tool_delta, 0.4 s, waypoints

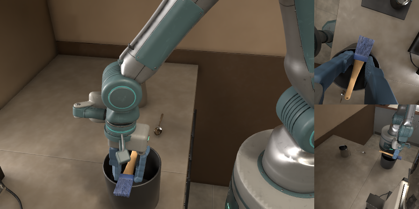R -89 529 458, -9 100 1, -99 -9 12, 35. Camera 684, 0 58 81, 100 0 0

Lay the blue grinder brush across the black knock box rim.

R500500504500500500488
